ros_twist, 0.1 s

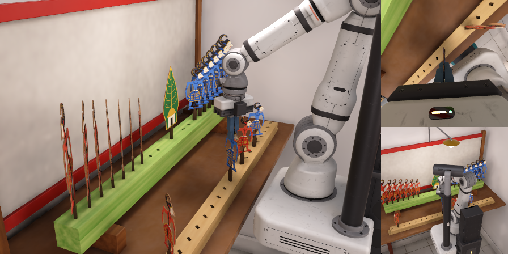R 293 45 998, 0 1 -100, -60 -80 0, 2. Base. Camera -90 1073 1468, 42 -82 -38, -89 -46 0

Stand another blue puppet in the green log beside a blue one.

twist: {linear: {x: -0.002, y: 0.000, z: 0.020}, angular: {x: 0.00, y: 0.00, z: 0.00}}
gripper: {position: 0.000}
cmd_vel: {linear: {x: 0.000, y: 0.000}, angular: {z: 0.00}}
